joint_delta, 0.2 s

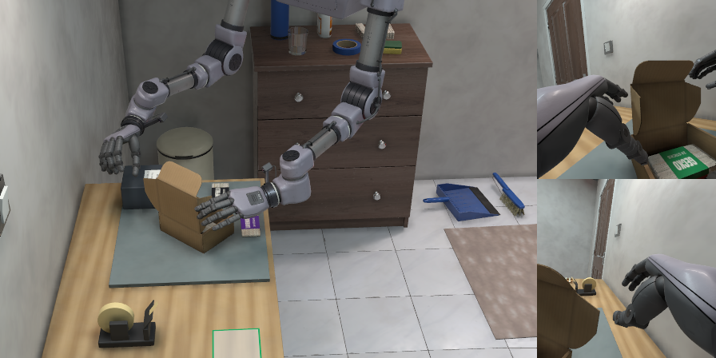R joints 13 4 81 67 -32 -36, 630 -160 189, 47 57 -67, 82 1 58, 48, tips 15 15 124, 23 78 125, 5 79 125, -14 79 122, -35 79 110. L joints 5 -1 78 84 -28 -54, 571 91 128, 47 -64 -61, -82 -6 -57, 96, tips 15 12 123, 26 -106 124, 5 -106 125, -16 -106 122, -40 -102 103. Torso joints 625. Base. Camera 1733 1215 1261, -65 -53 -54, -63 78 0

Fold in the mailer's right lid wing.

R504497497490501508499t500500500m500499500r500500500l500500500 L501496500483500513500t500500500i500500500m500500500 B500500500
